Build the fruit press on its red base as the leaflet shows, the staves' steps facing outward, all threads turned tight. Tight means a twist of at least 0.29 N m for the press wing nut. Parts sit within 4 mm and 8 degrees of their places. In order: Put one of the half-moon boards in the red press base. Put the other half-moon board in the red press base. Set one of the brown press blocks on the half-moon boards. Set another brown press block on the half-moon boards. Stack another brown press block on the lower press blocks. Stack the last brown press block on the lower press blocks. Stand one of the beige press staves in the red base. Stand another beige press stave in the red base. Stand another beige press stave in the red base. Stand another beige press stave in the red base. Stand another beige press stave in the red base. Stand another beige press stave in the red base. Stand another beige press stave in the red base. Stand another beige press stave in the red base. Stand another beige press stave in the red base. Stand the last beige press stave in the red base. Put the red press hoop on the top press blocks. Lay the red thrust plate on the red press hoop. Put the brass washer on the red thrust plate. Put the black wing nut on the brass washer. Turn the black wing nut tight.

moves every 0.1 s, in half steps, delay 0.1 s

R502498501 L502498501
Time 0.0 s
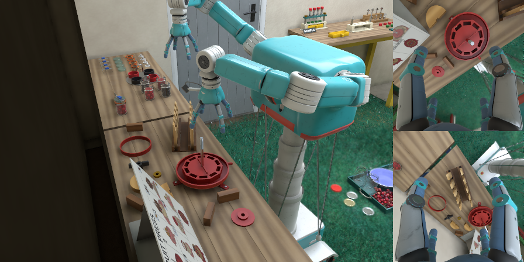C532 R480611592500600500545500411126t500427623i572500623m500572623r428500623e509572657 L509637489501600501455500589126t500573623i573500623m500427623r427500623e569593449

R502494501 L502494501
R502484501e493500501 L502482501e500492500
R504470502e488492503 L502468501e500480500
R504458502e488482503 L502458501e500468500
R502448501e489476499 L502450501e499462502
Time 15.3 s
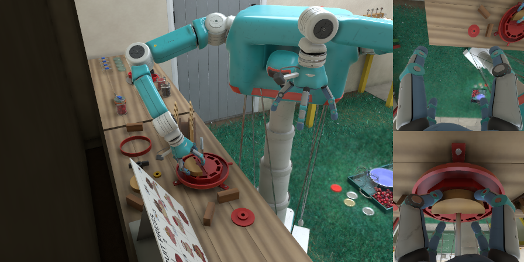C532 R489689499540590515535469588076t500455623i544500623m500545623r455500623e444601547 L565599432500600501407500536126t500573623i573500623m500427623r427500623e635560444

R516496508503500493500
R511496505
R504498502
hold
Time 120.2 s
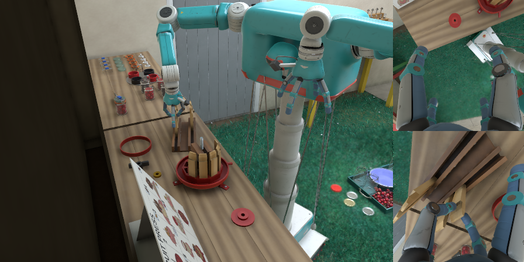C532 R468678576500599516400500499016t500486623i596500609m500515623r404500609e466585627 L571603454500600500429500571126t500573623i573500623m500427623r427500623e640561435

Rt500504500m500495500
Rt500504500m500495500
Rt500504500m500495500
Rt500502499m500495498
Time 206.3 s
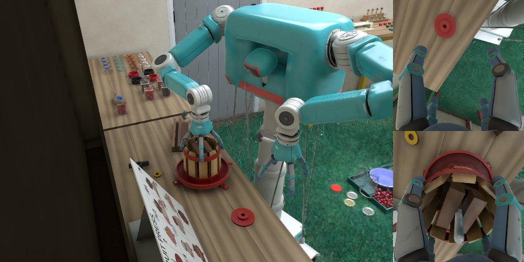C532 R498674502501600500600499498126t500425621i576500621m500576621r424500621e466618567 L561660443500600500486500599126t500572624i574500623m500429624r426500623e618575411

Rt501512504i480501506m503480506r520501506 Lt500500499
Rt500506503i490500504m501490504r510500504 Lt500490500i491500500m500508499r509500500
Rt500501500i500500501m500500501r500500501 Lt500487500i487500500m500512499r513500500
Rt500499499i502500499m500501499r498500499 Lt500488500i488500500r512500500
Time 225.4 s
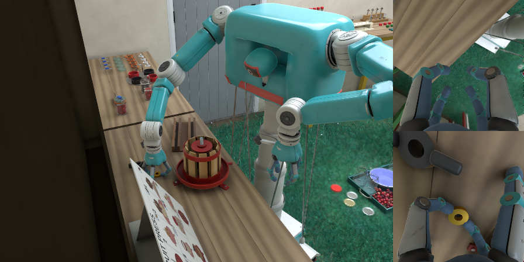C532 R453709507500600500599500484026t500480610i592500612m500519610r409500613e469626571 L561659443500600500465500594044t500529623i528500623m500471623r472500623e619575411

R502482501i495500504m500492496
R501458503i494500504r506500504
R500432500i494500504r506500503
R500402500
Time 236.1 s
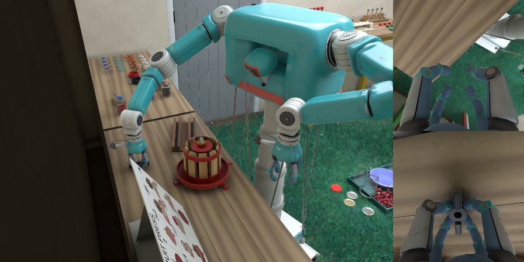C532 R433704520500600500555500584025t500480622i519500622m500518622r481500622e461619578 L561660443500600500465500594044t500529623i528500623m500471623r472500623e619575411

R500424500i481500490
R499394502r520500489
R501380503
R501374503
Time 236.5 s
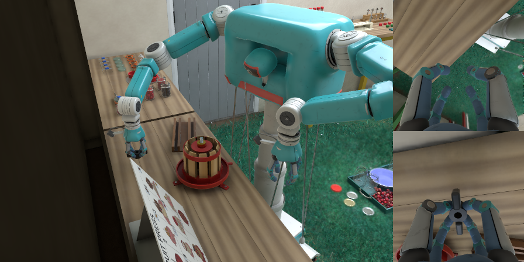C532 R433686520500600500555500584024t500481622i518500621m500518622r481500622e456611583 L561659443500600500465500594044t500529623i528500623m500471623r472500623e619575411

R509378500501492498500
R520380496500478500500
R544398492500456500500
R570424485500428500500
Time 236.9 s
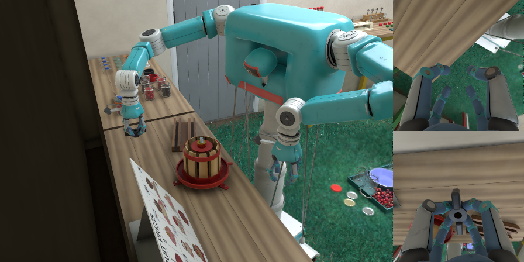C532 R436661519500600499545501589024t500481622i518500621m500518622r481500622e451598589 L561660443500600500465500594044t500529623i528500623m500471623r472500623e619575411

R587454480502406501500
R593478478502398501500
R595490477500398500500
R595496479500398500500
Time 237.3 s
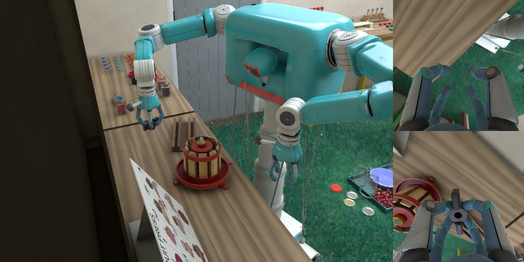C532 R452653515499600500487500599024t500481622i518500621m500518622r481500622e450593586 L561660443500600500465500594044t500529623i528500623m500471623r472500623e619575411

R595496479500396500500
R595496477500396500500
R595496477501398498500
R593496478501398498500
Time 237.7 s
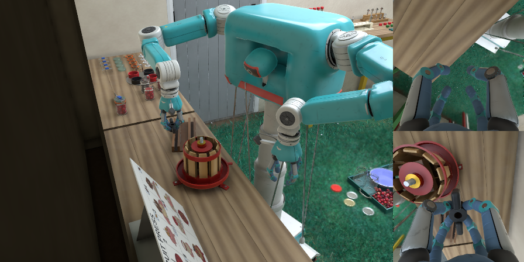C532 R474653509499600500416499554024t500481622i518500621m500518622r481500622e452593578 L561659443500600500465500594044t500529623i528500623m500471623r472500623e619575411

R593496478500400500500
R590496479500404500500
R574500485500422500500
R547508489500448500500
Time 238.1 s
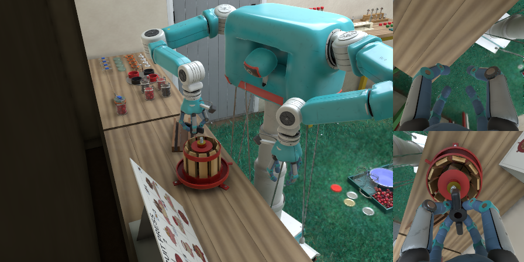C532 R494653503500600501401500484024t500481622i518500621m500518622r481500622e456593566 L561660443500600500465500594044t500529623i528500623m500471623r472500623e619575411

R524510496499472497500
R512502499499488497500
R504498502500498500500i481499491r520499489
Ri481499491r520499489
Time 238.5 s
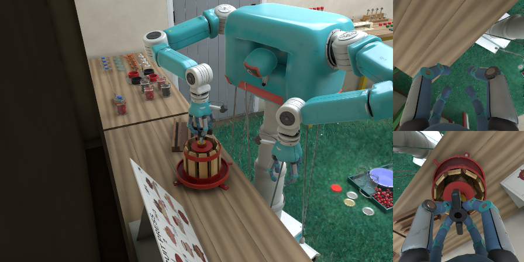C532 R498655502500600500406500465024t500481622i518500621m500518622r481500622e459594561 L561659443500600500465500594044t500529623i528500623m500471623r472500623e619575411

Ri481499490r520499489
R500498500i481499490r520499489
R501504498501500503500i481499490r520499489
R504508497503500504500i481499490r520499489
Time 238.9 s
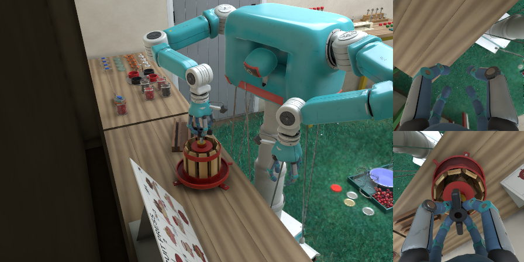C532 R498655502500600501406500466024t500481622i518500622m500518622r481500622e459594561 L561659443500600500465500594044t500529623i528500623m500471623r472500623e619575411

R503508499i481499490r520499489
R502508501i481499490r520499489
R501508503i481498490r520499489
R502504501i481498490r520498489
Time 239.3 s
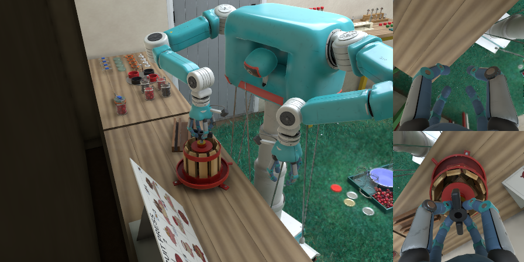C532 R498658502498600502406499466024t500481622i518500622m500518622r481500622e460595560 L561659443500600500465500594044t500529623i528500623m500471623r472500623e619575411

R502500501i481498490r520498489
Ri481498490r520498489
Ri481498490r520498489
Ri481498490m500481490r520498489
Ri481498490r520498489
Ri481498490r520498489
R502500501i481498490r520498489
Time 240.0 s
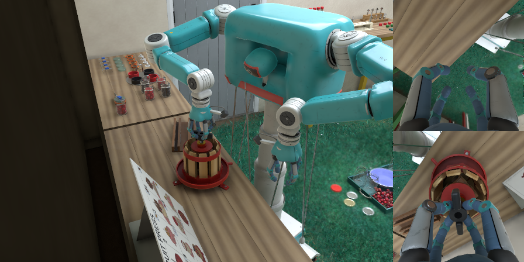C532 R498659502498600502406499466024t500481622i518500622m500518622r481500622e460596560 L561659443500600500465500594044t500529623i528500623m500471623r472500623e619575411

R502504501500504500500i481498489r520498488
R502504501500522500500i481498489r520498488
R502500501500544500500i481498489r520498488
R502498501500570500500i481498490r520498489
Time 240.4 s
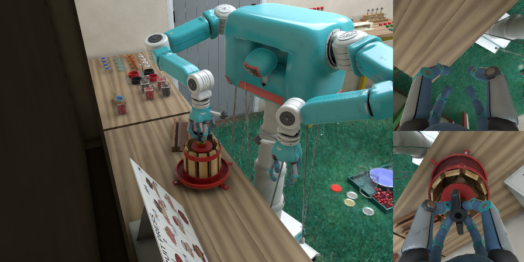C532 R498660502499600502404499473024t500481622i518500621m500518622r481500622e460596560 L561659443500600500465500594044t500529623i528500623m500471623r472500623e619575411

R503498499500592500500i481498490r520498489
R503498499498600499500i481498490r520498489
R503498499497602501500i481498490r520498488e505530507
R503498499500604500500i481498490r520498488 L502498501
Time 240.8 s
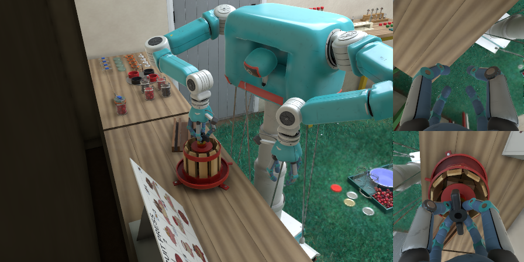C532 R498660502500600502406499533024t500481622i518500621m500518622r481500622e460599561 L561659443500600500465500594044t500529623i528500623m500471623r472500623e619575411

R503498499500604500500i481498490r520498489
R503498499500604500500i481498490r520498489
R503498499498604499500i481498490r520498489
R503498499498602499500i481498490r520498489
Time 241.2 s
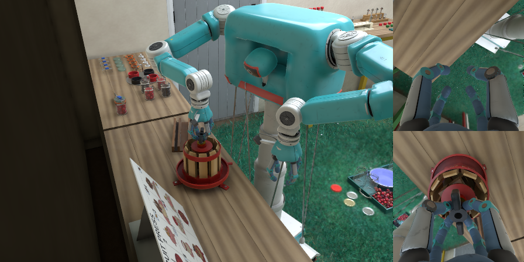C532 R498660502501600501447499585024t500481622i518500621m500518622r481500621e461605563 L561660443500600500465500594044t500529623i528500623m500471623r472500623e619575411

R503498499500596500500i481498490r520498489
R504498497500576500500i481498490r520498489
R504498497500554500500i481498490r520498489
R504498497500530500500i481498490r520498489
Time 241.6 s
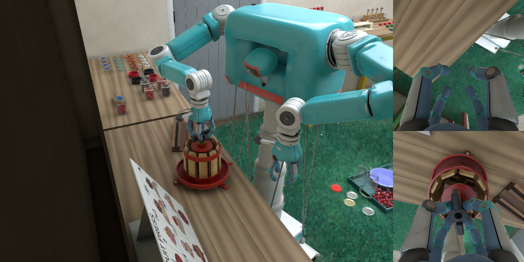C532 R498660502501600500517500599024t500482621i518500621m500518622r481500621e462609564 L561660443500600500465500594044t500529623i528500623m500471623r472500623e619575411

Ri481498490r520498489
Ri481498490r520498489
Ri481498490r520498489
Rt500510496i485498493m500485493r515498493
Rt500503499i495499498m500495498r505499498
Rt500499500i501500500m500501500r499500500
Rt500498500i502500500m500502500r498500500
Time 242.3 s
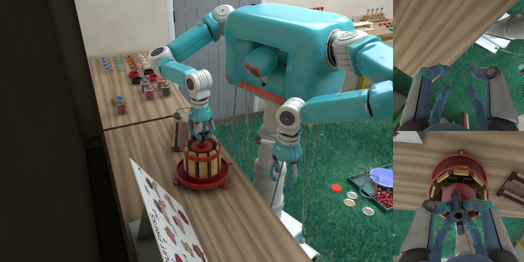C532 R498660502501600500535500594024t500481622i519500622m500519622r481500622e463610564 L561659443500600500465500594044t500529623i528500623m500471623r472500623e619575411

Rt500497500i502500500m500503500r497500500
Rt500496500i503500500m500503500r496500500
R502498501t500487501i514500500m500514500r487500501
Rt500479501i526500500m500526499r479500501
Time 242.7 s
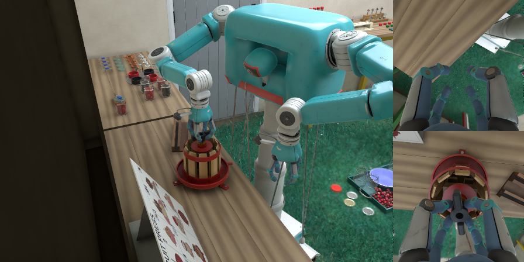C532 R499660502501600500535500594031t500478622i522500622m500522623r478500622e463610564 L561660443500600500465500594044t500529623i528500623m500471623r472500623e619575411

Rt500472501i529500501m500531500r472500501
Rt500471500i529500500m500530500r469500500
Ri521500500m500521500r475500500
Rt500487500
